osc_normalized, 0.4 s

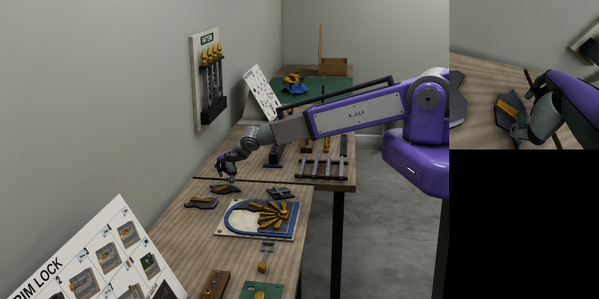R 581 -431 44, 10 -8 -99, 48 -87 12, 11, tips 18 26 104, 18 69 105, 6 36 87, -9 31 78, -18 32 70. Base. Camera 733 1225 716, -9 -94 -32, -99 11 -4

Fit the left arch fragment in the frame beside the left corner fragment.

[-0.005, 0.006, -0.155, 0.116, 0.134, -0.001, 0.76, 0.000, 0.000, 0.000, 0.000, 0.000, 0.000, 0.000, 0.000, 0.000, 0.000, 0.000, 0.000, 0.000, 0.000, 0.000, 0.000, 0.000, 0.000]
